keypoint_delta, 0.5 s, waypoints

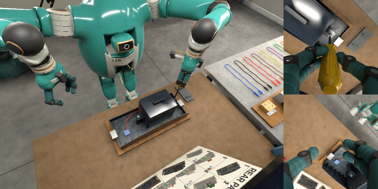R -252 447 281, 0 100 0, 30 0 95, 40, tips 0 -29 145, 12 28 147, -12 28 146. L 208 474 398, 2 100 0, 44 0 90, 13, tips 0 16 145, 12 -12 145, -12 -16 146. Base. Camera 742, 5 83 55, 100 -6 0

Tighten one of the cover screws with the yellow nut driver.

R500500500502501504499501495t500500500i500500500m500500500 L500500500509500517491500482t500512500i500486501m500487500 B500500500
